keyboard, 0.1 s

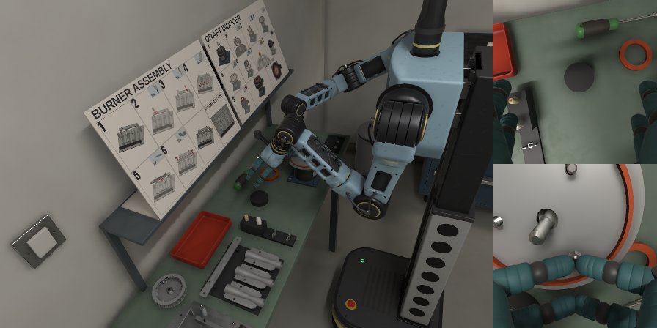R 80 791 1031, -4 100 6, -85 0 -53, 0, tips 19 -8 109, 19 9 109, -19 5 107, -19 -5 107. L -29 691 835, -38 87 33, 65 0 76, 112, tips 19 66 131, 19 -66 131, -19 -66 131, -19 66 132. Base. Camera 876, -8 62 78, 99 13 0

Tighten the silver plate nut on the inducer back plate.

R> d3 w1 e6 x1
